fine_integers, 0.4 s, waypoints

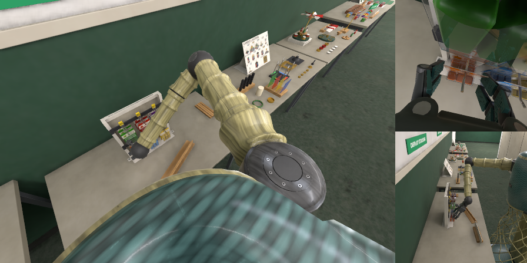R 685 -91 116, 57 -2 -82, -3 -100 1, 80. Base. Head -43 54. Camera 105 -51 936, 43 -41 -81, -68 -73 0
68457,-9150,11631,29870,-355,9314,7978,0,0,0,-7525,9356

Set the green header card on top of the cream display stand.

62641,-7840,19085,30411,2635,9172,7978,0,0,0,-7522,9355
